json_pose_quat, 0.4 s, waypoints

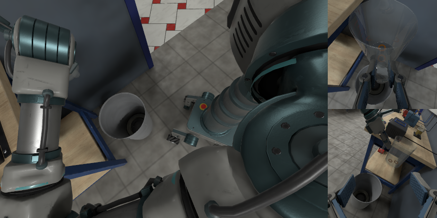R 466 -75 621, 24 91 -35, 91 -9 40, 96. L 559 179 540, 75 -10 -65, -9 -99 4, 20. Base. Camera 142 265 842, 21 -23 -95, -91 -41 -10
{"right": {"position": [0.466, -0.075, 0.621], "rotation": [0.243, -0.527, -0.629, -0.517], "gripper": 0.096}, "left": {"position": [0.559, 0.179, 0.540], "rotation": [0.039, 0.908, -0.032, 0.415], "gripper": 0.020}, "base": [0.000, 0.000, 0.000]}

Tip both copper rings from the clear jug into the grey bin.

{"right": {"position": [0.466, -0.075, 0.622], "rotation": [0.243, -0.526, -0.629, -0.518]}, "left": {"position": [0.519, 0.123, 0.458], "rotation": [0.061, 0.913, 0.033, 0.403], "gripper": 0.001}}
